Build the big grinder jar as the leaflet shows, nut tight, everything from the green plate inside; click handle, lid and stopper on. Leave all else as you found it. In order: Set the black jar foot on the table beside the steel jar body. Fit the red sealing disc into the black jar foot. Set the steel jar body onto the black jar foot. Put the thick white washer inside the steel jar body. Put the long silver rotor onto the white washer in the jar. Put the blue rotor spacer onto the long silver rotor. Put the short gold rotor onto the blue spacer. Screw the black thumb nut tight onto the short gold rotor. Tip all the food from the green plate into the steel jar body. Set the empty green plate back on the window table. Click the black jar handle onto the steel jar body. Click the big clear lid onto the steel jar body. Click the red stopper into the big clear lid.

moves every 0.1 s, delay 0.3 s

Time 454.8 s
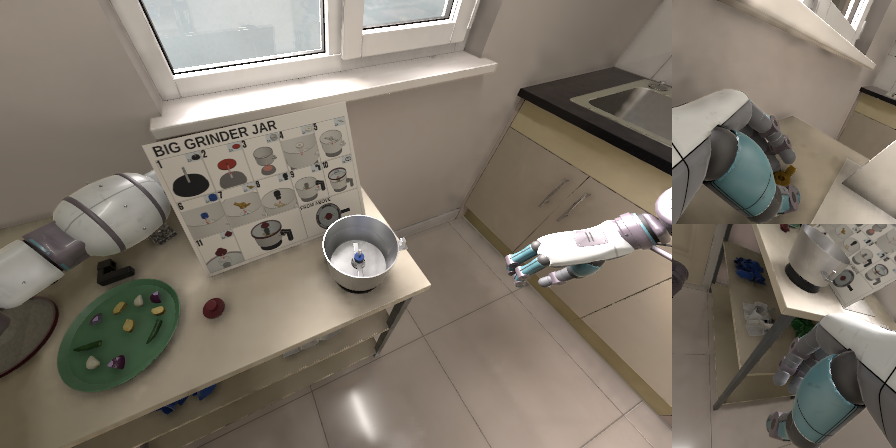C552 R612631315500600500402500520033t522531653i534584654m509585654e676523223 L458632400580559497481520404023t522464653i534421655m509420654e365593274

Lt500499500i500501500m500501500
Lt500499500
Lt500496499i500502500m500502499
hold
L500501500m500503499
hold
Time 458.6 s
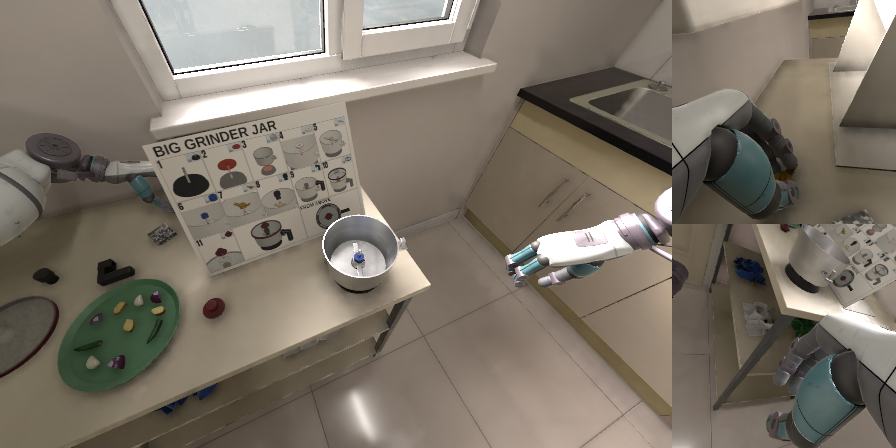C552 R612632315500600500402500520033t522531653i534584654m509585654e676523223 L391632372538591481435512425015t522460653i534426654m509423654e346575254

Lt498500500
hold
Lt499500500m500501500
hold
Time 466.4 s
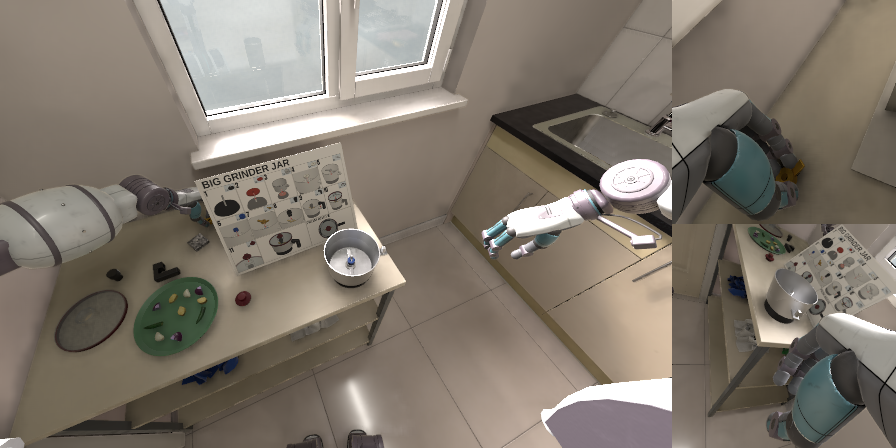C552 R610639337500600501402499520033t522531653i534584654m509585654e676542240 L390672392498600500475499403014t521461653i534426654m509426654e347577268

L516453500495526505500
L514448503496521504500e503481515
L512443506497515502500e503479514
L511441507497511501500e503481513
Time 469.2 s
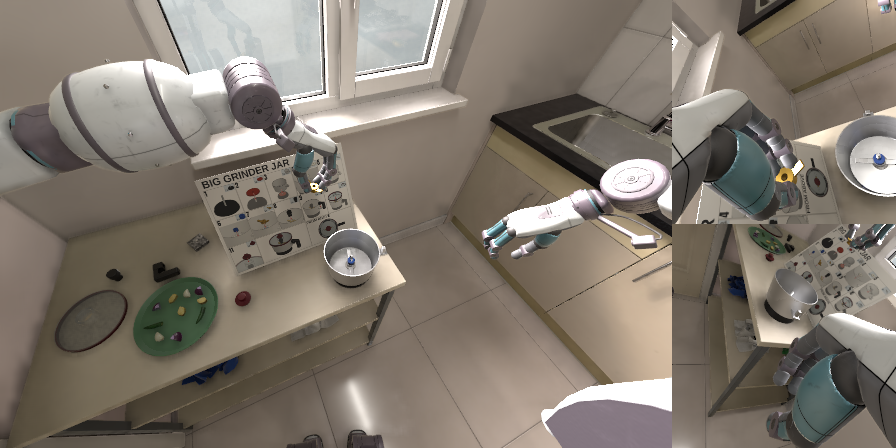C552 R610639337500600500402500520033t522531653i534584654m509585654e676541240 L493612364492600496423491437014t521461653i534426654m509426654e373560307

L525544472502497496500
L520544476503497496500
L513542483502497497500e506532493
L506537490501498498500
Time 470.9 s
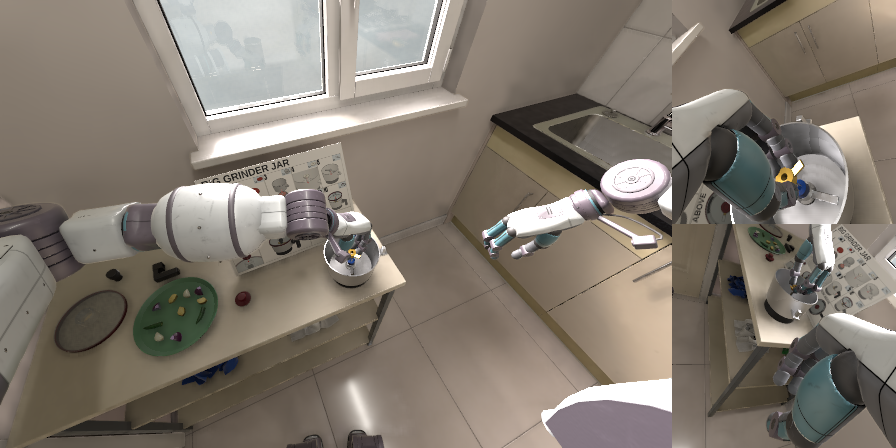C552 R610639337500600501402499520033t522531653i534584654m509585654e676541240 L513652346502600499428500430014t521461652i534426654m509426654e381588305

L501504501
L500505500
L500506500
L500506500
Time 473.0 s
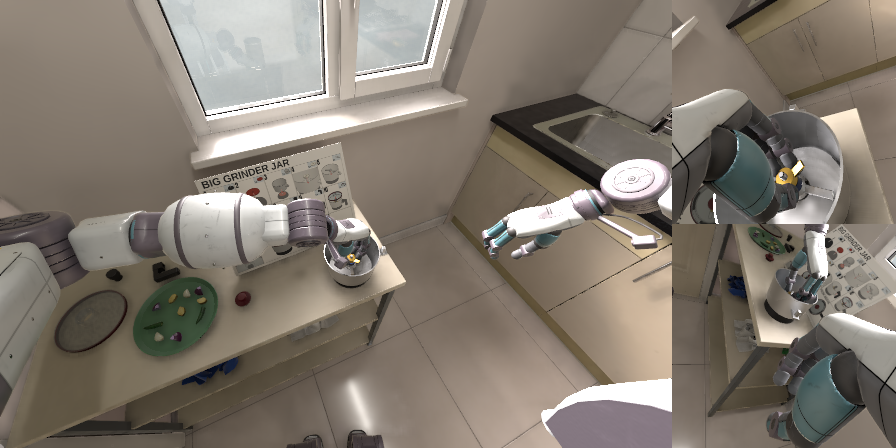C552 R610639337500600501402499520033t522531653i534584654m509585654e676541240 L513658346502600498428500430018t521463652i534424654m509424655e381591304

Lt501501500
Lt501500500
hold
L500493500
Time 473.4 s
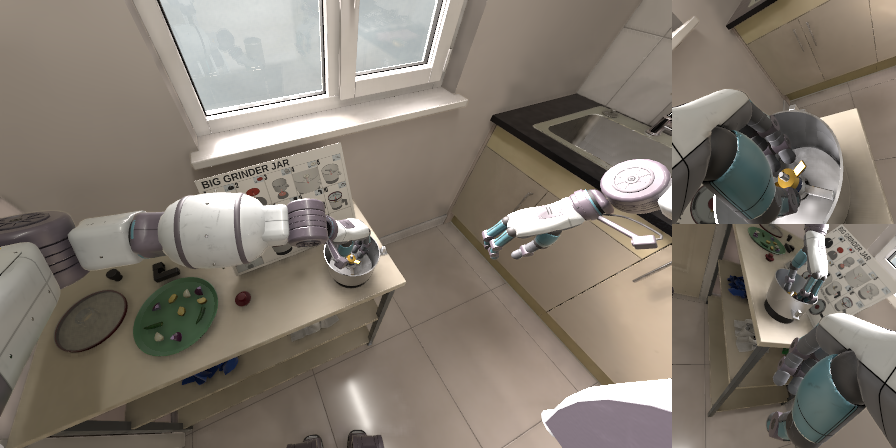C552 R610639337500600501402499520033t522531653i534584654m509585654e676541240 L513658346502600498428500430032t521468653i534417654m509416655e381591304

L500479500
L500465500
L500456500e496475509
L500457500e497473509
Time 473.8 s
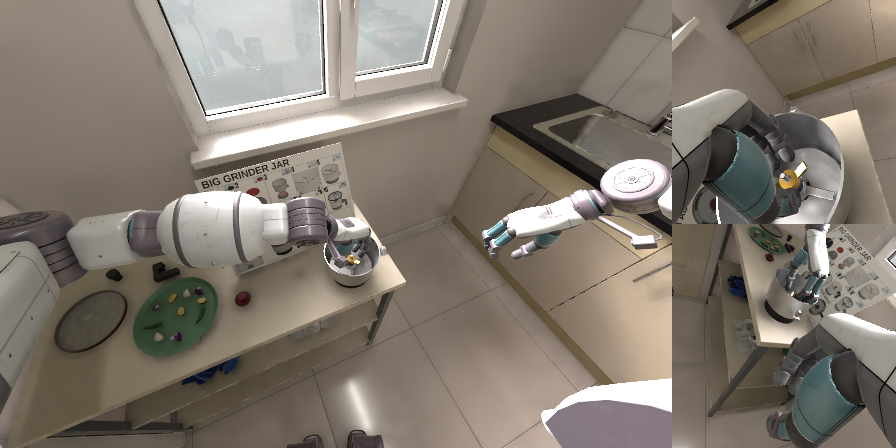C552 R610639337500600501402499520033t522531653i534584654m509585654e676541240 L513654346502600499428500430032t521468653i534416654m509416655e381589305

L500464500e498478507
L500476501
L500490500
hold
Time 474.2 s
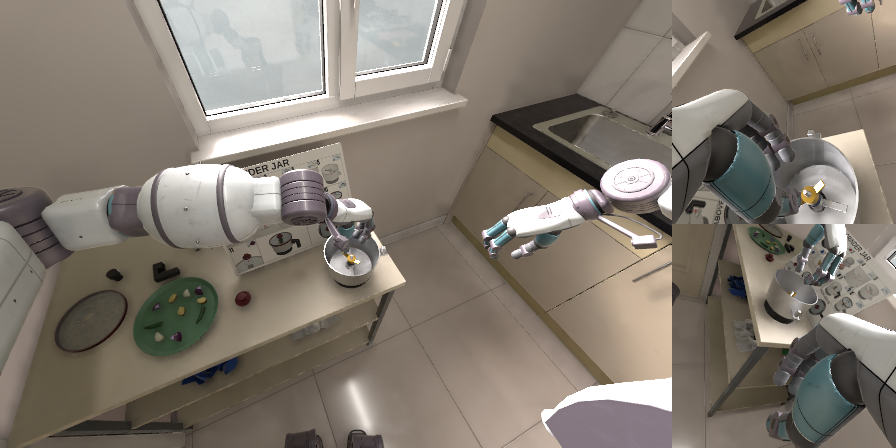C552 R610639337500600501402499520033t522531653i534584654m509585654e676542240 L513637346502600499428501430032t521468653i534416654m509416655e380580308

hold
hold
B499498503
B498494512
L500500500 B496488525
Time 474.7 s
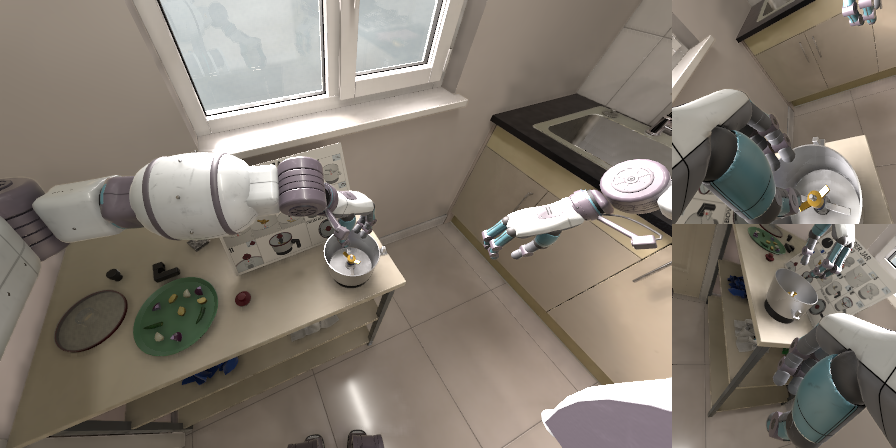C552 R610639337500600501402499520033t522531653i534584654m509585654e676542240 L513634346502600498428500430032t521468653i534416654m509416655e380578308

B494481538
B492475548
B491470557
B491467563
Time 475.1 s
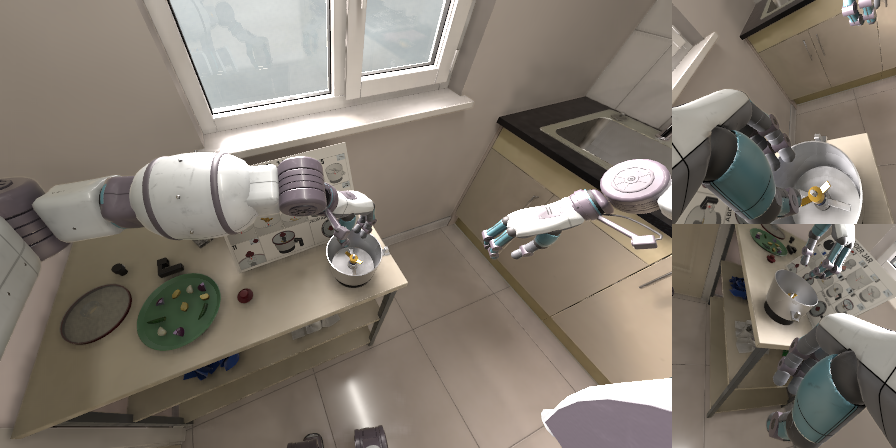C552 R610638337500600501402500520033t522531653i534584654m509585654e678541243 L513634346502600498428501430032t521468653i534416654m509416655e380578306

B490465567
B490465568
B491466566
B491469561
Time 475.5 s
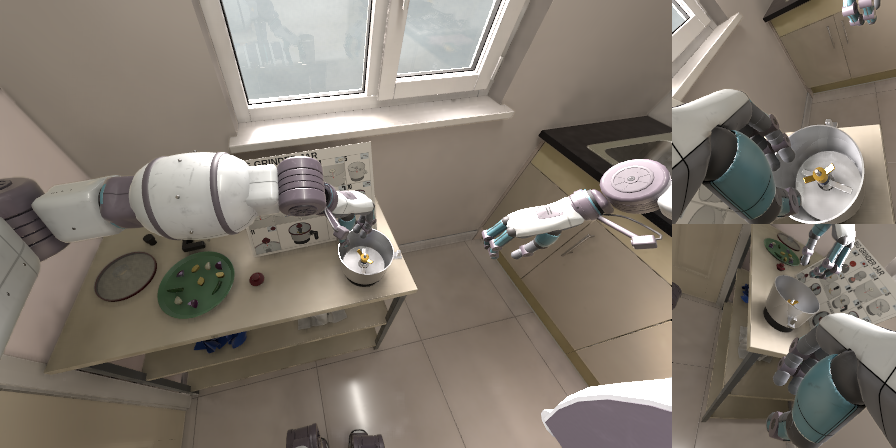C552 R610639337500600501402500520033t522531653i534584654m509585654e678542244 L513634346502600499428501430032t521468653i534416654m509416655e379578305

B492473554
B493477545
B495483534
B497489522
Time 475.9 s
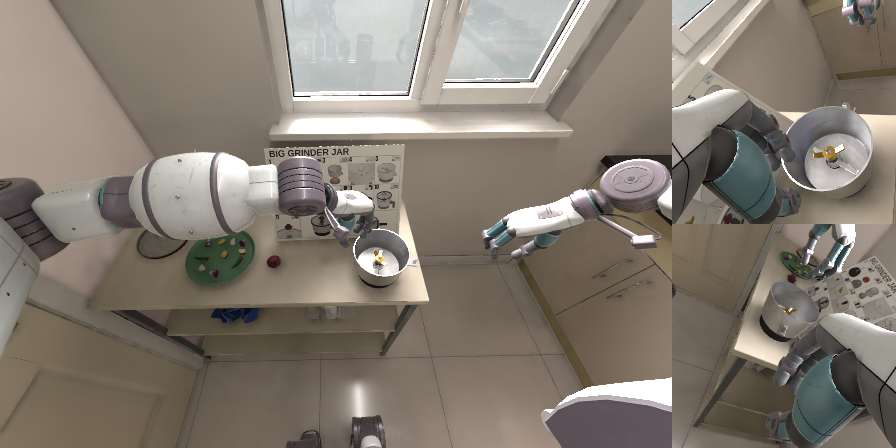C552 R610639337500600500402499520033t522531653i534584654m509585654e677542243 L513634346502600499428500430032t521468653i534416654m509416655e379578306

hold
hold
hold
hold
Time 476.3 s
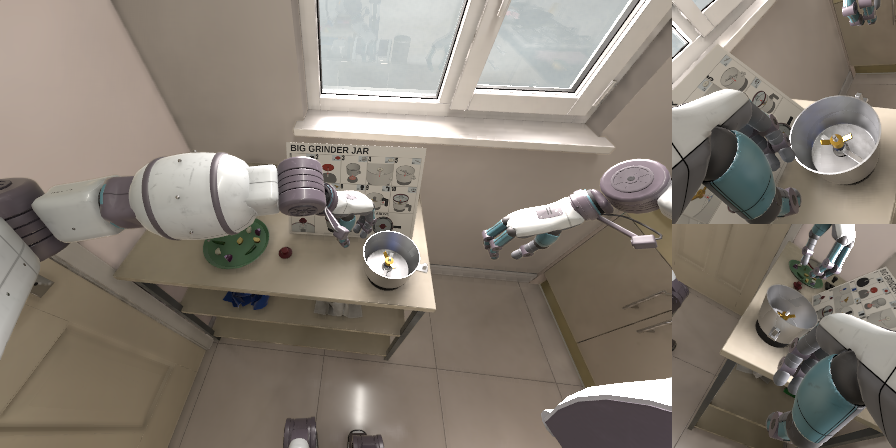C552 R610639337500600500402499520033t522531653i534584654m509585654e676542240 L513634346502600499428500430032t521468653i534416654m509416655e379578308

hold
hold
L488503508500493500500t500502500i500498500m500498499
L472505517500485500500t500505500i500495500m500495499
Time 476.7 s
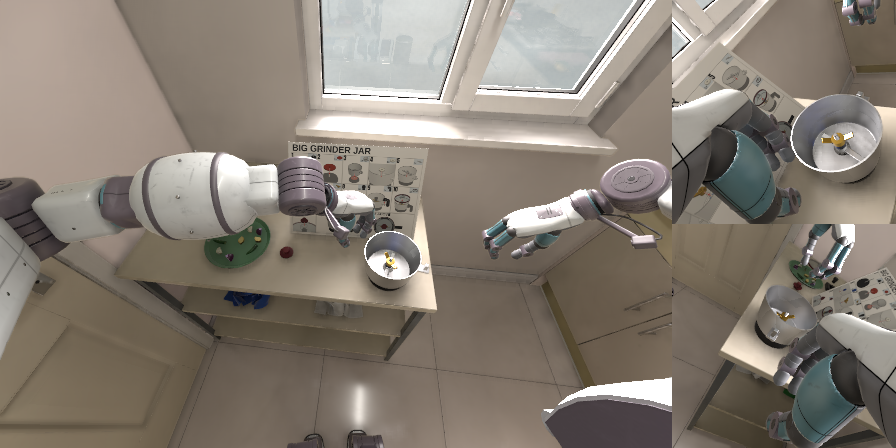C552 R610638337500600501402500520033t522531653i534584654m509585654e677542240 L513634346502600498428501430032t521468653i534416654m509416655e380578308

L459508524500478501500m500495500
L452509529500474501500e482503482
L450510531500472501500e483502483
L449510532500471501500e485502484
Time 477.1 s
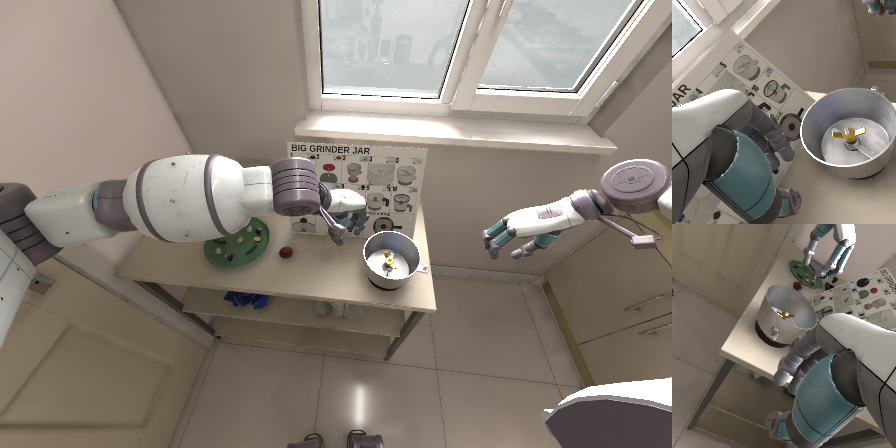C552 R610639337499600501402499520033t522531653i534584654m509585654e676541240 L505635351502600499440500420038t521471653i534413654m509413654e374580303

L449511532500471502500e489504487
L449510532500471502500e492503490
L448511532500471502500e494503492
L448510533500471502500e496504494
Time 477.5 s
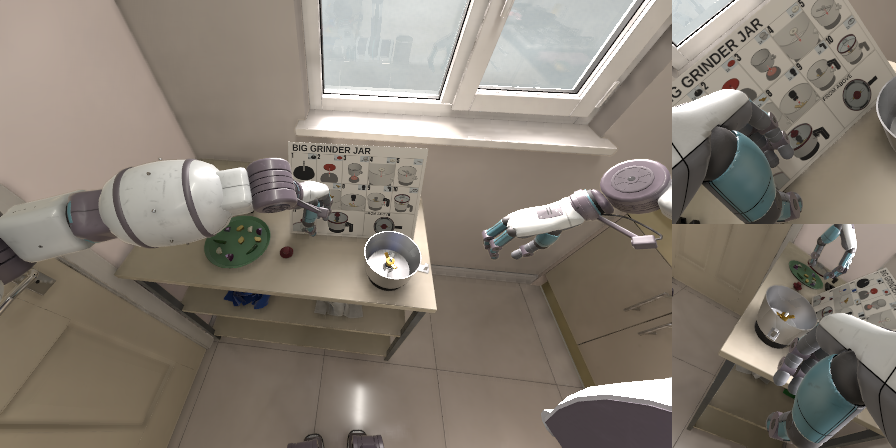C552 R610639337500600501402499520033t522531653i534584654m509585654e676541240 L483640364502600498478499402042t521473653i534411654m509411654e368581296

L448510532500471502500e499504497
L449510532501471502500e501503500
L449511533501471502500e503504502
L448511532500471502500e506505504
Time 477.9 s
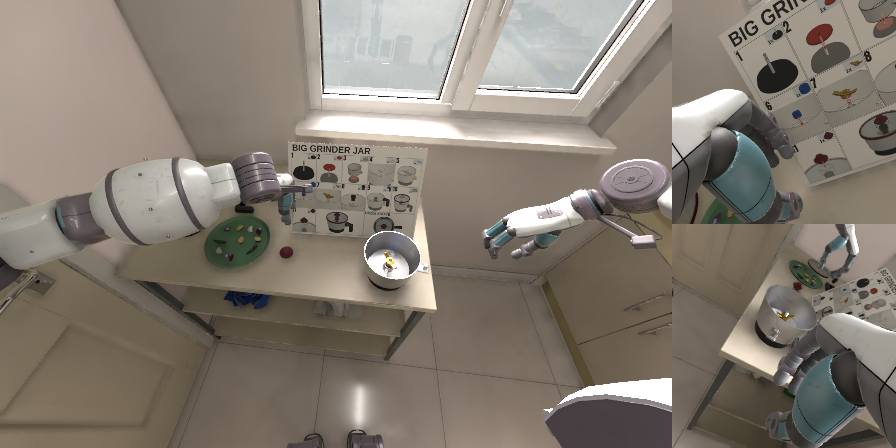C552 R610639337500600501402499520033t522531653i534584654m509585654e676542240 L460644378502600498521498402042t521473653i534411654m509411654e366583293

L448511532500471502500e508505506
L449510533501471502500e510504509
L450511533501471502500e513505512
L449510533501471501500e515505514
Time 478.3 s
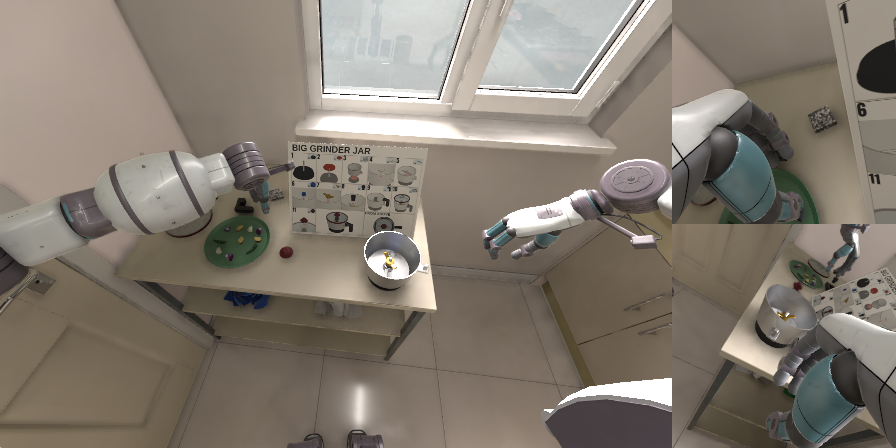C552 R610639337500600501402499520033t522531653i534584654m509585654e676542240 L437648392501600499561498420042t521473653i534411654m509411654e367584294

L449509533500472501500e519504516
L448510532500472502500e523503519
L450509532501472502500e527502522
L453511530501473502500e529502524
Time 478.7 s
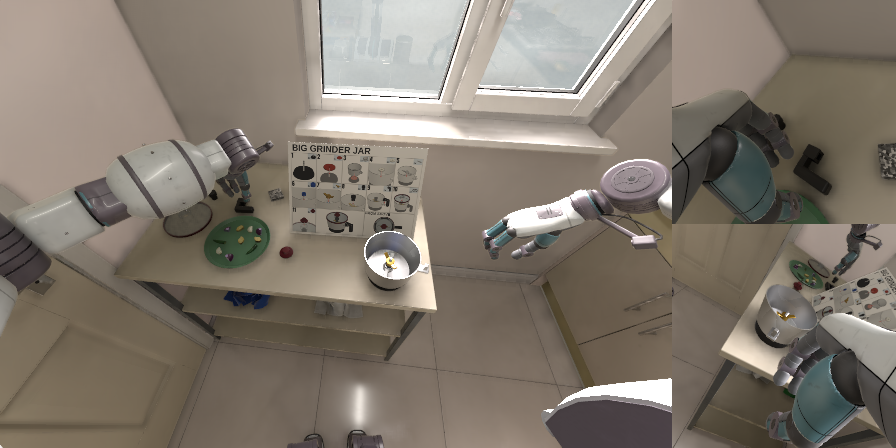C552 R610639337500600501402500520033t522531653i534584654m509585654e676541240 L415653405501600499589499454042t521473653i534411654m509411654e373586300

L462508525501478502500
L472506519501484502500
L485501511501491502500
hold
